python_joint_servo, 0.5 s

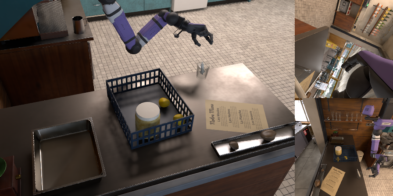R joints -97 16 120 75 -34 -124, 218 485 189, 95 5 -30, -5 100 3, 60, tips 15 10 122, 24 85 123, 7 85 123, -9 31 78, -18 32 70. Torso joints 295. Base. Camera 1417 -253 1008, -70 24 -67, 31 95 1
arm.servo_j([-1.688, 0.285, 2.100, 1.305, -0.589, -2.161])
arm.gripper.move(0.060)
arm.move_thumb(0.015, 0.010, 0.122)
arm.move_index(0.024, 0.085, 0.123)
arm.move_middle(0.007, 0.085, 0.123)
arm.move_ring(-0.009, 0.031, 0.078)
arm.move_little(-0.018, 0.032, 0.070)
torso.move(0.295)
base.move(0.000, 0.000, 0.000)

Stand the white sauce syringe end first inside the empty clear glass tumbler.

finish()
